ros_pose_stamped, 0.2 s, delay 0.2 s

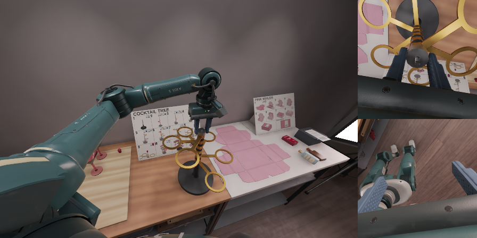R 215 -250 472, 0 0 -100, 0 -100 0, 110. L 492 114 345, -1 0 -100, -58 81 0, 34. Base. Head 25 34. Camera 109 37 661, 75 35 -56, 43 -90 0
right_pose: {position: {x: 0.2153, y: -0.2502, z: 0.4723}, orientation: {x: -1.000, y: 0.000, z: 0.000, w: 0.000}}
right_gripper: {position: 0.1100}
left_pose: {position: {x: 0.4921, y: 0.1137, z: 0.3448}, orientation: {x: 0.307, y: -0.952, z: 0.000, w: 0.003}}
left_gripper: {position: 0.0344}
base: {forward: 0.0000, left: 0.0000, turn_left: 0.000}
head: {pan: 0.440, tilt: 0.600}

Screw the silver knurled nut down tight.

right_pose: {position: {x: 0.2153, y: -0.2499, z: 0.4726}, orientation: {x: -1.000, y: 0.000, z: 0.000, w: 0.000}}
left_pose: {position: {x: 0.4928, y: 0.1141, z: 0.3459}, orientation: {x: -0.123, y: -0.992, z: 0.002, w: -0.003}}
left_gripper: {position: 0.0245}
base: {forward: 0.0001, left: -0.0001, turn_left: 0.000}
